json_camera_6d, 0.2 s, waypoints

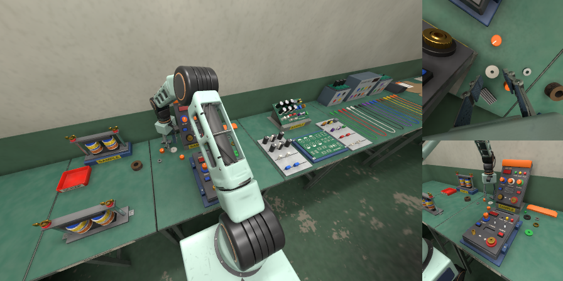R -236 23 846, 0 70 71, -39 66 -65, 57. Base. Camera 681, 0 -69 -72
{"arm": {"position": [-0.236, 0.023, 0.846], "rotation": [0.921, 0.278, -0.271, -0.389, 0.656, -0.647], "gripper": 0.057}, "base": [0.000, 0.000, 0.000]}

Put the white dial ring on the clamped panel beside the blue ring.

{"arm": {"position": [-0.236, 0.030, 0.852], "rotation": [0.921, 0.279, -0.271, -0.389, 0.657, -0.646], "gripper": 0.057}, "base": [0.000, 0.000, 0.000]}
